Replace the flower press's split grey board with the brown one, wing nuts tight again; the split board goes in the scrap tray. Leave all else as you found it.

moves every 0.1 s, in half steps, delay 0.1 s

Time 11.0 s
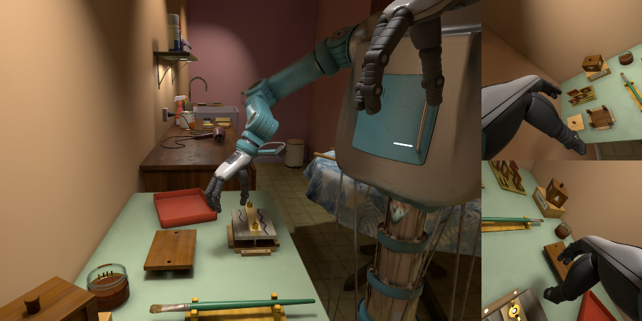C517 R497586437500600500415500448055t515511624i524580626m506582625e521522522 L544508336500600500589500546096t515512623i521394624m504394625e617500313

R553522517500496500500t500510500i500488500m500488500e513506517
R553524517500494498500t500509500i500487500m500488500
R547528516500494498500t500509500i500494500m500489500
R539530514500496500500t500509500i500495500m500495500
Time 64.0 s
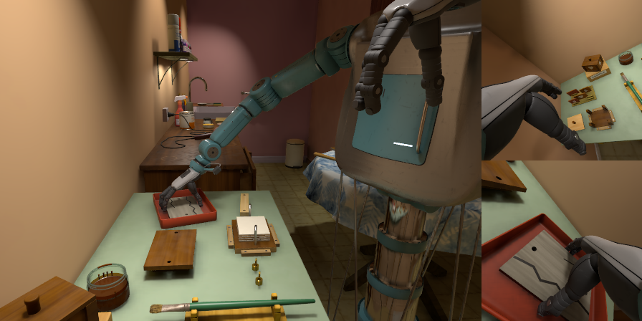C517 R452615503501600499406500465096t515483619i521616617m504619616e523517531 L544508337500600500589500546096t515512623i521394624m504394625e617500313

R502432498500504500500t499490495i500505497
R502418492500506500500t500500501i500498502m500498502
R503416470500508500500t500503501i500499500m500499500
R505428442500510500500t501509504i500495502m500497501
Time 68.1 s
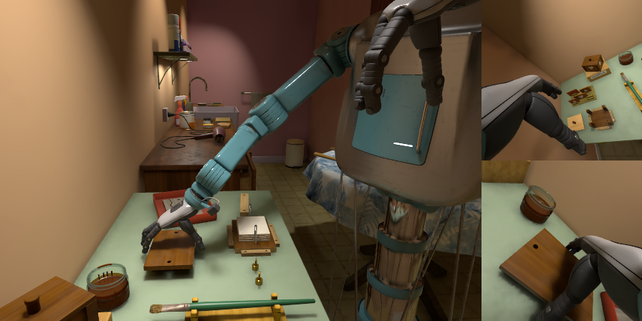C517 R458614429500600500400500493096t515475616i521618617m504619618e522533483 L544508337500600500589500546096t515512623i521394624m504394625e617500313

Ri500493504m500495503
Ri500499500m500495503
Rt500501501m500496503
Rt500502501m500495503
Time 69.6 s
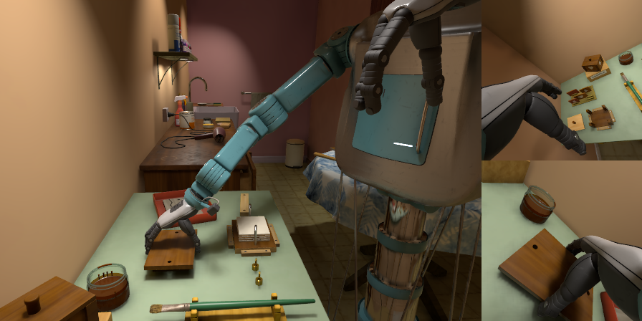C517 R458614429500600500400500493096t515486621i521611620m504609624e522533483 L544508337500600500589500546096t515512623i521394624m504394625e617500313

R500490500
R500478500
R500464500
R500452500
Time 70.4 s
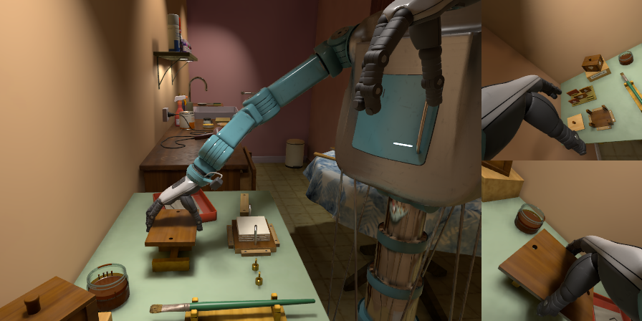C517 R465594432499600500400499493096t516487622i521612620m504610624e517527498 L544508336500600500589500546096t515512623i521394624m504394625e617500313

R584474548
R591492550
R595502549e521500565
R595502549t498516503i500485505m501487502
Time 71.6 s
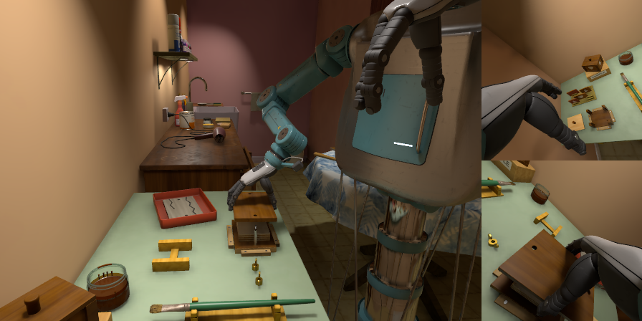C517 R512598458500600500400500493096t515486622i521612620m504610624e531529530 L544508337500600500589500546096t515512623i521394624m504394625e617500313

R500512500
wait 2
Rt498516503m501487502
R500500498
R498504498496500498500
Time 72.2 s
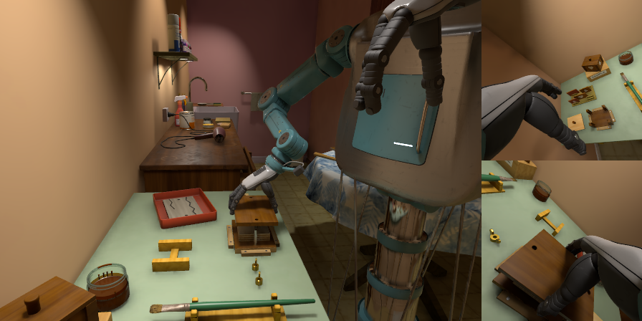C517 R512600457500600499400500493096t515486622i522612620m505610624e532530529 L544508336500600500589500546096t515512623i521394624m504394625e617500313

R496508500492500496500
R496508502
R498508500
R500506500
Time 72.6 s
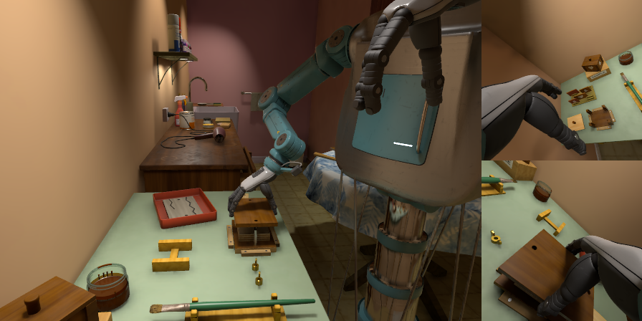C517 R511602457501600496400501493096t515486622i522612620m505610624e532529530 L544508337500600500589500546096t515512623i521394624m504394625e617500313

R502504500t499515503
R500506500
R500508500
hold
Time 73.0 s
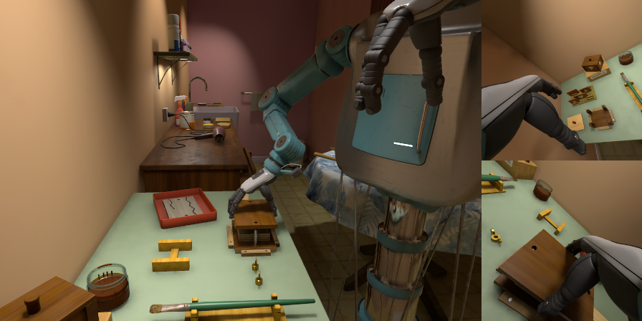C517 R511603457502600496400501493096t515486621i522611621m505609624e532530530 L544508337500600500589500546096t515512623i521394624m504394625e617500313

hold
hold
R500510500
R500520500
R500526500t500515503i498485504m500487502
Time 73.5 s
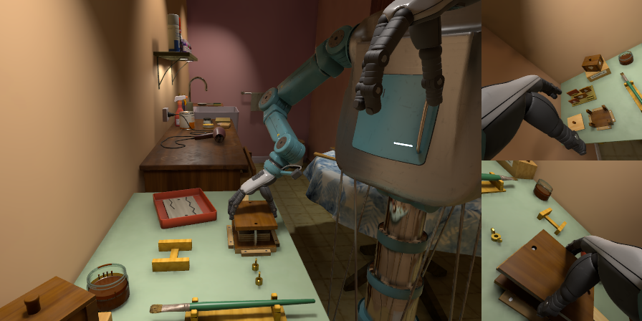C517 R511605457501600496400501493096t515485621i522611621m505609624e533531530 L544508337500600500589500546096t515512623i521394624m504394625e617500313

R500526500
R500522500
R500516500t500511502i499489503m500490501
R500508500t499504501i500497502m500497501
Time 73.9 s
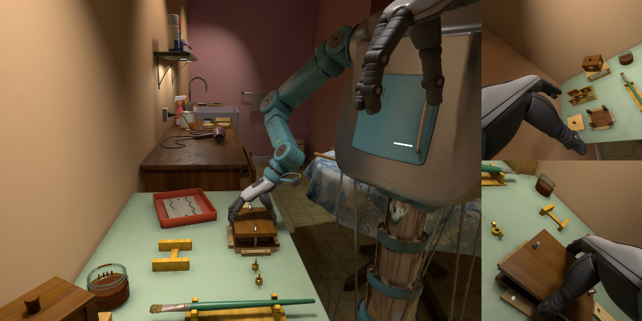C517 R511610457501600496400501493096t516485621i521611620m504609624e534533528 L544508337500600500589500546096t515512623i521394624m504394625e617500313

Rt499499500i500501500m500501500
R500500500t499498499i500501499m501501499
Rt499498499i500500499m501501499
Rt500499498i500502498m500502498
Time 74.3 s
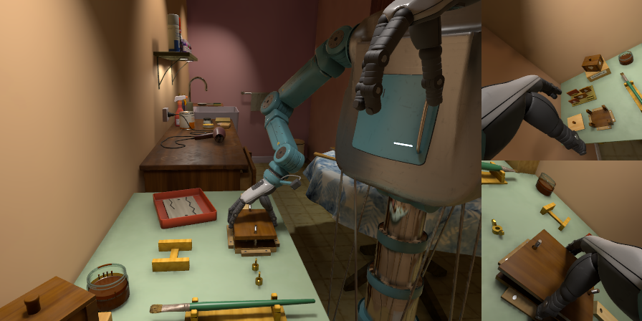C517 R511611457501600496400501493096t515482621i521613620m504611624e534533528 L544508337500600500589500546096t515512623i521394624m504394625e617500313

Rt500496497i500506496m500507495
Rt501491494i500508494m500510492
Rt501492496i500506497m500507495
Rt498495497i500502499
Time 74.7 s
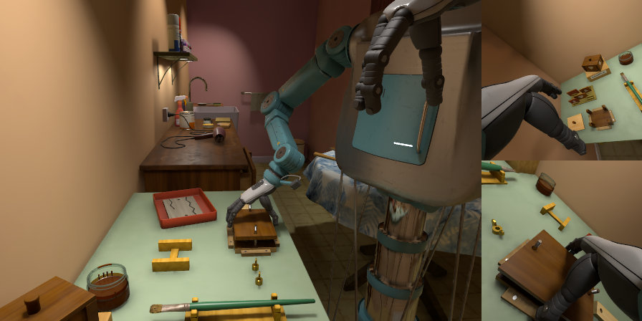C517 R511610457501600496400501493096t516477617i521619615m504619618e534533528 L544508336500600500589500546096t515512623i521394624m504394625e617500313

Rt499499499i500499502
hold
hold
R500476500t500499500i501500500
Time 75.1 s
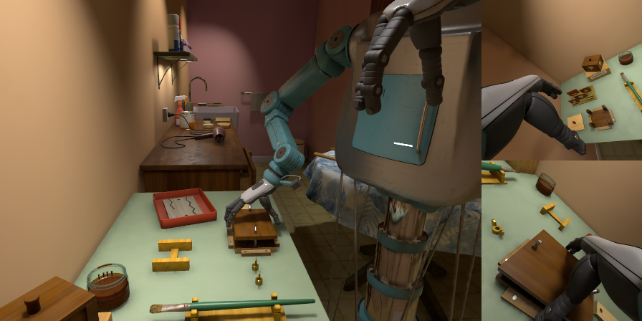C517 R511610457501600496400501493096t515474615i521620616m504620617e534533528 L544508336500600500589500546096t515512623i521394624m504394625e617500313

R500450502e487478513
R498432510500502500500e483466521
R497428524
R494440550502504500500
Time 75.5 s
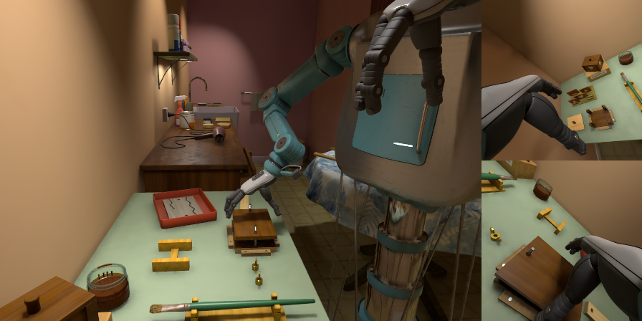C517 R511599459501600496400501494096t515473615i522620616m504620617e532526533 L544508336500600500589500546096t515512623i521394624m504394625e617500313

R494460578502504500500
R493480594502504500500
R491494601502504500500
R491500603502504500500
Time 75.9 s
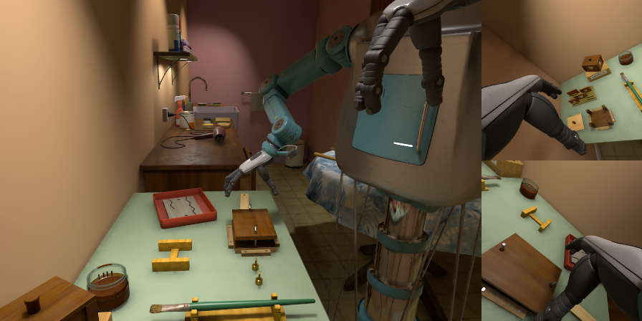C517 R510592476501600497400501496096t515473615i522620616m504620617e535512547 L544508337500600500589500546096t515512623i521394624m504394625e617500313

R491500603502504502500
R491500603502504502500
R491504601502504500500
R491514599502504500500
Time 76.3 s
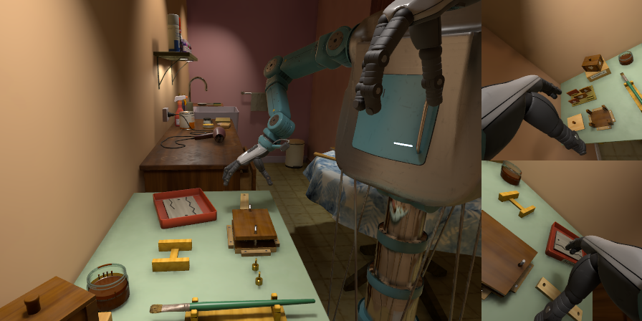C517 R508592498500600499400500499096t515473615i522620616m504620617e540496556 L544508337500600500589500546096t515512623i521394624m504394625e617500313

R492528590502504500500
R495544564502504500500
R498554534
R499542514
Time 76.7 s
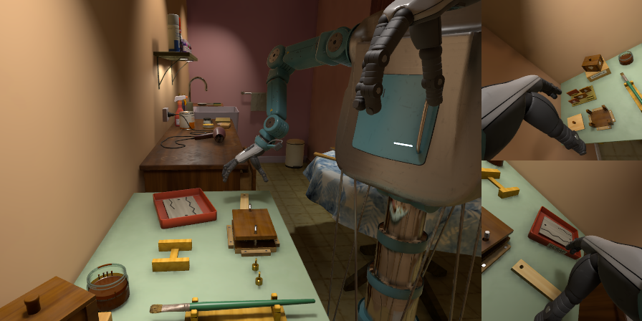C517 R506601514500600500400500502096t515473615i522620616m504620617e541495557 L544508337500600500589500546096t515512623i521394624m504394625e617500313

R500520504
R500506500
hold
hold
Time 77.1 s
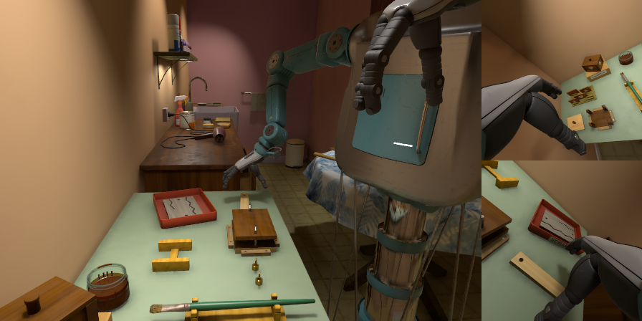C517 R506603515500600500400500502096t515473615i522620616m504620617e541497556 L544508336500600500589500546096t515512623i521394624m504394625e617500313

hold
Rt500501500i500499500
Rt500503502i500496503m500498501
Rt501508505i501491506m501494504
Rt500512507i502487508m502489507
Rt503511506i502489506m502488507
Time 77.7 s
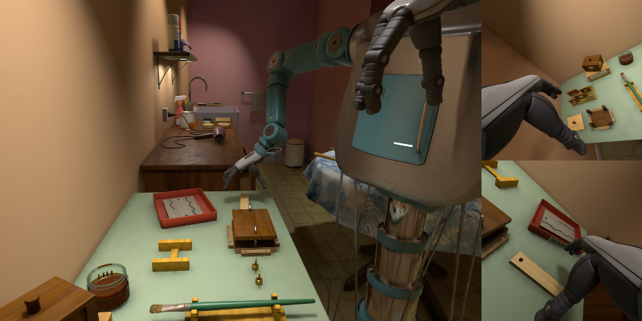C517 R506603515500600500400500502096t515480619i523613621m505615620e541497556 L544508337500600500589500546096t515512623i521394624m504394625e617500313

hold
Rt500504502
hold
hold
R500508500t499508501i500494501m500496500
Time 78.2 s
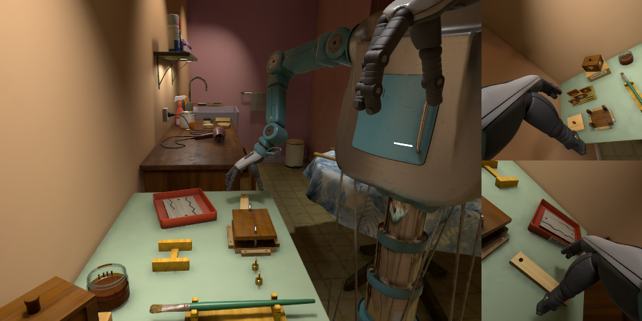C517 R506603515500600500400500502096t516488623i524606624m506606625e541497556 L544508337500600500589500546096t515512623i521394624m504394625e617500313

R500516498t499513501i500488501m500490500
R500518498t499515501i500486501m500487500
R500518500t500513500i500488500m500487500
R500518500t500512500i500488500m500487500
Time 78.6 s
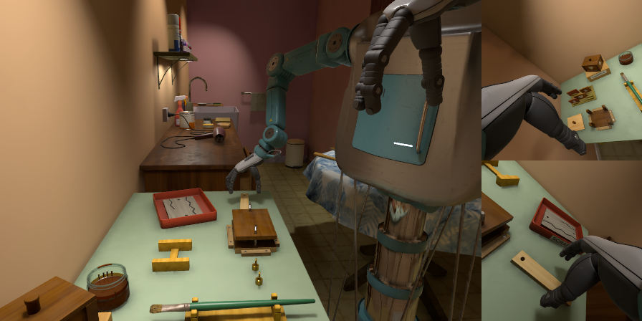C517 R506607515500600500400500502074t515503624i524591626m506594625e541500555 L544508336500600500589500546096t515512623i521394624m504394625e617500313

R500518498500502500500t500513500i500489500m500488500
R498518500t500512500i500488500m500488500
R498518500t500505500i500495500m500489500
R500518500t500503500i500495500m500495500
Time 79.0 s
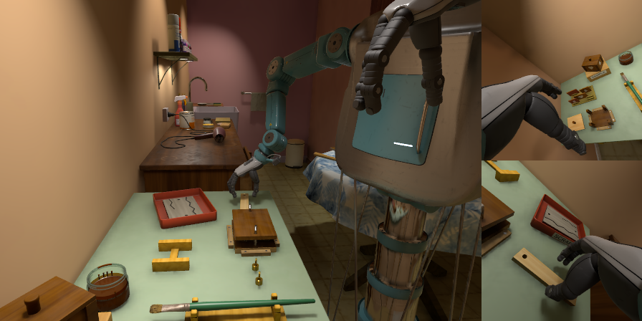C517 R506610515500600500400500503049t515516624i524579626m506581625e541503554 L544508336500600500589500546096t515512623i521394624m504394625e617500313

R500518498t500502500i500497500m500496500
R500520498t500503500m500499500e494516490
R500522500t500501500m500498500
R498524500t500503500i500497500m500498500
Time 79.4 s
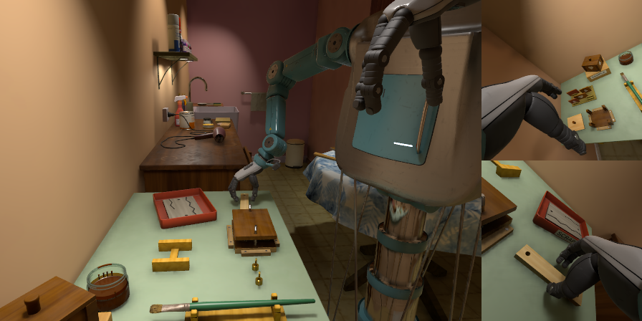C517 R506615514500600500400500503042t515518624i524575626m506576625e540507553 L544508337500600500589500546096t515512623i521394624m504394625e617500313

R500522498t500501500i500499500m500499500
R500512500
Rt500499500i500501500m500501500
R500502500
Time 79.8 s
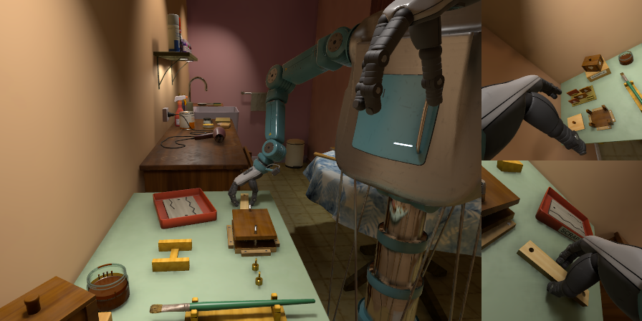C517 R506618514500600500400500503041t515519624i524574625m506575625e540509552 L544508336500600500589500546096t515512623i521394624m504394625e617500313

Rt500502500i500497500m500498500
Rt500505500i500495500m500496500
hold
Rt500505500i500494500m500496500
Rt500505500i500494500m500496500
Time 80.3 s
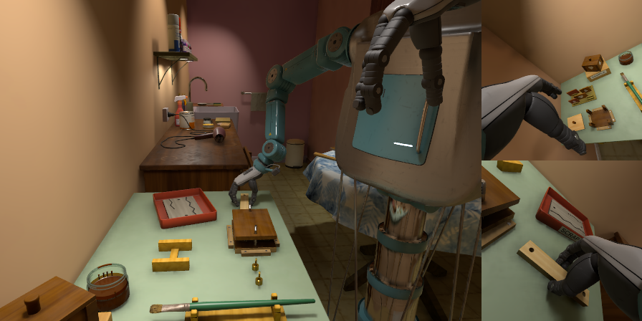C517 R506618514500600500400500503033t515522625i524569626m506571625e540509552 L544508336500600500589500546096t515512623i521394624m504394625e617500313

Rt500505500i500494500m500496500
Rt500505500i500494500m500496501
Rt500500499i500499499m500496500
Rm500495500
Rt500507499i499495499m500498499
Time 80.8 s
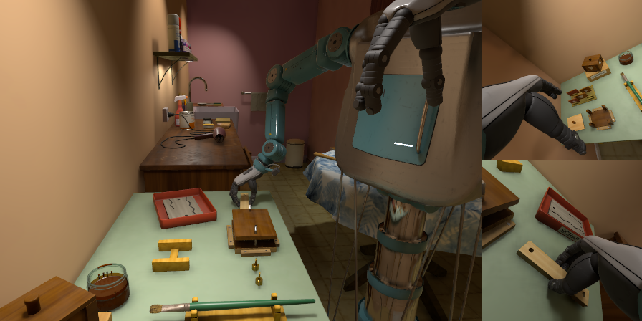C517 R506618514500600500400500503028t515523625i524566626m506566626e540509552 L544508336500600500589500546096t515512623i521394624m504394625e617500313

Rt501516497i499491498m500496498
Rt502523495i499488498m500493497
Rt502523494i499489497m500492497
Ri498488497
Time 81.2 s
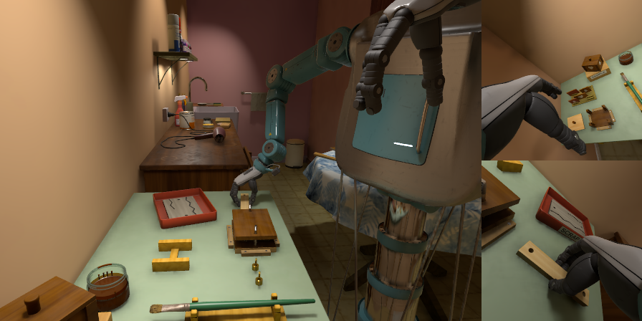C517 R506618514500600500400500503025t515525625i524565626m507566625e540509552 L544508336500600500589500546096t515512623i521394624m504394625e617500313

R500502500
hold
hold
R500490500
R500478500
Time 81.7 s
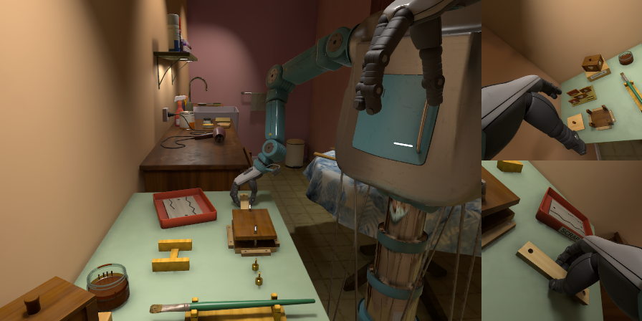C517 R506617514500600500400500503025t514525625i524565626m507566625e540509552 L544508336500600500589500546096t515512623i521394624m504394625e617500313

R498464500
R500454500500498502500
R500434498500496500500
R500418494500496500500
